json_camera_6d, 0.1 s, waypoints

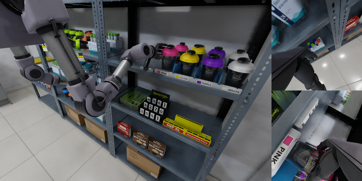R 190 -202 721, 96 8 26, -19 -50 85, 78, tips 15 1 125, 24 91 126, 5 98 125, -15 95 122, -37 91 108. L -510 104 1127, -32 94 8, -34 -3 -94, 96, tips 15 12 123, 26 -105 124, 5 -106 125, -16 -106 122, -40 -102 103. Base. Camera 1529, 3 -86 -50
{"right": {"position": [0.190, -0.202, 0.721], "rotation": [-0.196, 0.865, 0.463, -0.185, -0.496, 0.848], "gripper": 0.078, "thumb": [0.015, 0.001, 0.125], "index": [0.024, 0.091, 0.126], "middle": [0.005, 0.098, 0.125], "ring": [-0.015, 0.095, 0.122], "little": [-0.037, 0.091, 0.108]}, "left": {"position": [-0.510, 0.104, 1.127], "rotation": [0.887, 0.328, -0.327, -0.335, -0.031, -0.942], "gripper": 0.096, "thumb": [0.015, 0.012, 0.123], "index": [0.026, -0.105, 0.124], "middle": [0.005, -0.106, 0.125], "ring": [-0.016, -0.106, 0.122], "little": [-0.040, -0.102, 0.103]}, "base": [0.000, 0.000, 0.000]}

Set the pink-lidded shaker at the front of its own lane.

{"right": {"position": [0.191, -0.196, 0.726], "rotation": [-0.196, 0.865, 0.463, -0.185, -0.496, 0.848], "gripper": 0.064, "thumb": [0.016, 0.034, 0.124], "index": [0.024, 0.075, 0.127], "middle": [0.005, 0.084, 0.125], "ring": [-0.014, 0.087, 0.122], "little": [-0.037, 0.091, 0.108]}, "left": {"position": [-0.510, 0.104, 1.127], "rotation": [0.887, 0.324, -0.329, -0.339, -0.025, -0.940], "gripper": 0.096, "thumb": [0.015, 0.012, 0.123], "index": [0.026, -0.105, 0.124], "middle": [0.005, -0.106, 0.125], "ring": [-0.016, -0.106, 0.122], "little": [-0.040, -0.102, 0.103]}, "base": [-0.001, 0.000, 0.000]}
